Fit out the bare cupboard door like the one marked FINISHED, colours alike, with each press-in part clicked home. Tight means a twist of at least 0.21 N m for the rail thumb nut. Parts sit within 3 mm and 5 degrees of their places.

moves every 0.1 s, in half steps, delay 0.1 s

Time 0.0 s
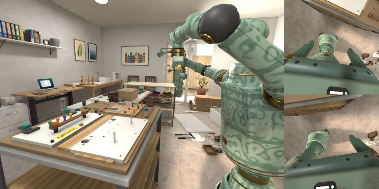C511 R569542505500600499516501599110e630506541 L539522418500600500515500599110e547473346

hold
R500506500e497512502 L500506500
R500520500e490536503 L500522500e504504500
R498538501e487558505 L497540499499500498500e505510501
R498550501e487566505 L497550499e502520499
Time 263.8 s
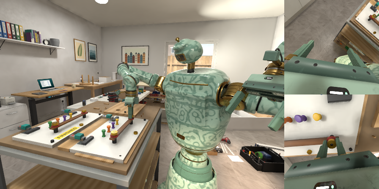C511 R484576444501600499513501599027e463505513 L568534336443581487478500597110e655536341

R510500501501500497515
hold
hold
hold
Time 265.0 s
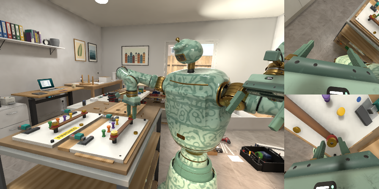C511 R485576444502600499429502570042e461513513 L568534336443581487478500597110e655537341

R500500500500386500500
R500500500500386500500
R501500502500386500500
R501498502500386500500
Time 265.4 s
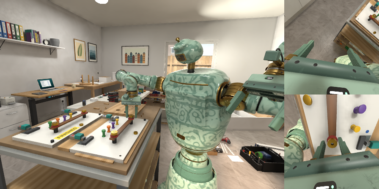C511 R485576444502600499400502496042e459519513 L568534336443581487478500597110e655537341

R500498500500388500500
R500500500500388500500
R502500499500386500500
R502500499500386500500e497538495
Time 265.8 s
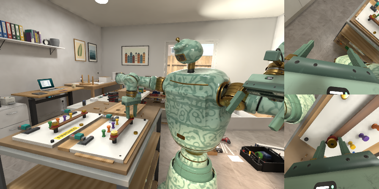C511 R485576444502600499434501424042e458525513 L568534336443581487478500597110e655537341

R500500500500388500500
R500500500500386500500
R501500502501386502500
R500500500501386502500
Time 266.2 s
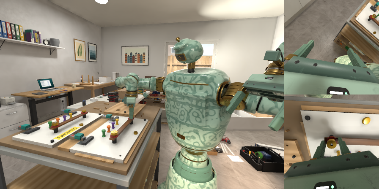C511 R485576444502600499510499401042e458532512 L568534336443581487478500597110e655536341

R500498500500386500500
R502498499500388500500e501540490
R502500499500386500500
R500500500500386500500e501520495
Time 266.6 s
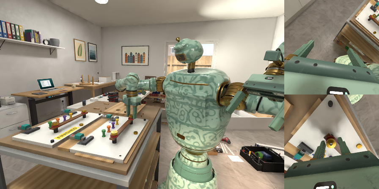C511 R485576444502600499580498440042e458539510 L568534336443581487478500597110e655536341

R500500500502388499500e500502500
R501500502500388500500e501498502
R501500502500386500500e500500500
R501498502500386500500
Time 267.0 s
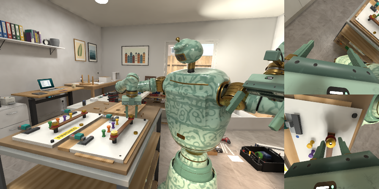C511 R485576444502600499598498517042e458542509 L568534336443581487478500597110e655536341

R500498500501392502500
R502500499500428500500
R500500500500470500500
hold
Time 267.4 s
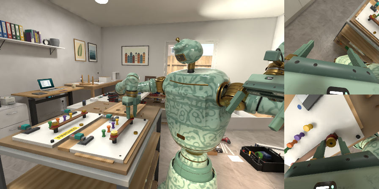C511 R485576444502600499563500577042e459545508 L568534336443581487478500597110e655537341

hold
R501500502500502500460
R501500502500500500460
R500498500500500500466
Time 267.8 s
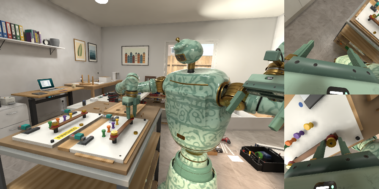C511 R485576444502600499561500579033e459545508 L568534336443581487478500597110e655537341

hold
R503498501500508500500
R503498501500544500500
R501500502500586500500
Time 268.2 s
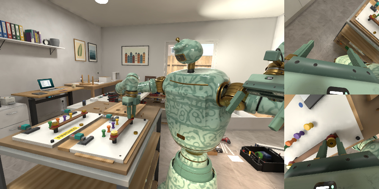C511 R485576444502600499563500578029e459545508 L568534336443581487478500597110e655537341

R502500503500608500500
R502500503500614500500
R504500502500612500500
R505500504500612500500
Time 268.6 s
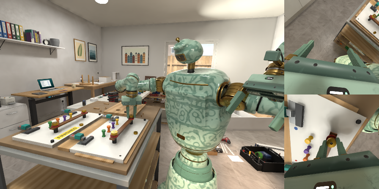C511 R485576443502600499598499520029e458538510 L568534336443581487478500597110e655537341

R505500504499614498500
R507500505499614498500
R507500505500614500500
R507500505502614499500
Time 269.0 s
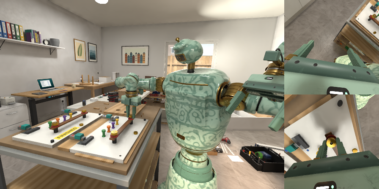C511 R484576443501600499583498444029e458531512 L568534336443581487478500597110e655537341

R509500504501614497500
R509500504499614498500
R509500504501612497500
R508500502501612497500
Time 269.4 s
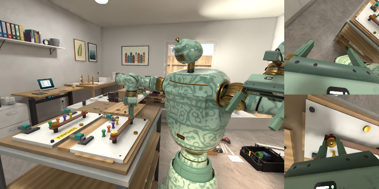C511 R484576444501600498516498401029e459524513 L568534336443581487478500597110e655537341

R504500502500614500500
R504500502500612500500
R504500502501612497500
R504500502501612497500
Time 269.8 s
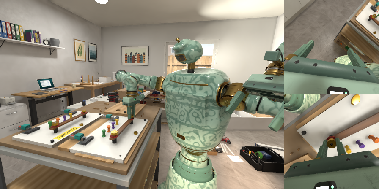C511 R485576444501600499440500420027e459518513 L568534336443581487478500597110e655537341

R504498502500614500500
R505498504500614500500
R506498503499614498500
R506498503500614500500
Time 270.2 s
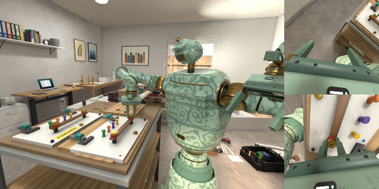C511 R484576443501600499401501488027e461512513 L568534336443581487478500597110e655537341

R506498503502614499500
R506498503501612497500
R506498503499612498500
R506498503502612499500
